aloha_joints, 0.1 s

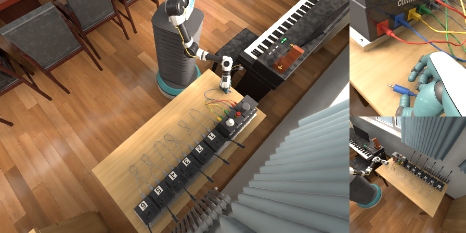R joints 24 3 77 -36 -76 102, 564 -359 14, 43 -1 -90, -3 -100 0, 14, tips 18 27 106, 18 67 107, 6 44 74, -10 40 66, -21 39 60. Torso joints 325. Base. Camera 424 -1135 1199, -14 32 -94, 92 39 0
[0.416, 0.048, 1.337, -0.632, -1.329, 1.781, 0.15, 0.018, 0.027, 0.106, 0.018, 0.067, 0.107, 0.006, 0.044, 0.074, -0.010, 0.040, 0.066, -0.021, 0.039, 0.060, 0.325, 0.000, 0.000, 0.000]

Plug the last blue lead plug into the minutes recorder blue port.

[0.430, 0.048, 1.263, -0.642, -1.278, 1.818, 0.15, 0.018, 0.026, 0.107, 0.018, 0.067, 0.107, 0.006, 0.044, 0.075, -0.010, 0.041, 0.066, -0.021, 0.039, 0.059, 0.325, 0.000, 0.000, 0.000]
